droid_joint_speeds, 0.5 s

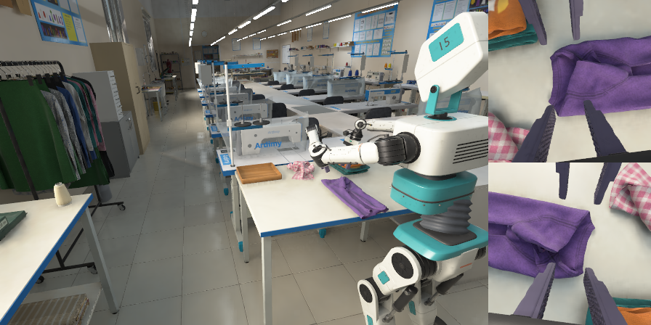R joints 80 13 -83 60 -91 77 -40, 583 -21 102, 3 28 -96, 99 -10 0, 45. L joints 68 18 -53 54 -105 91 -68, 597 110 102, -4 -36 -93, -99 11 0, 45. Torso joints 354. Base. Camera -638 995 743, 89 -28 -37, -31 -95 -5

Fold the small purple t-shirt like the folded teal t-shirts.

[-0.15, -0.13, -0.06, -0.28, -0.06, -0.18, -0.13, 0.61, -0.02, -0.24, -0.08, -0.50, -0.04, -0.23, -0.28, 0.62, 0.000, 0.000, 0.000, 0.000]
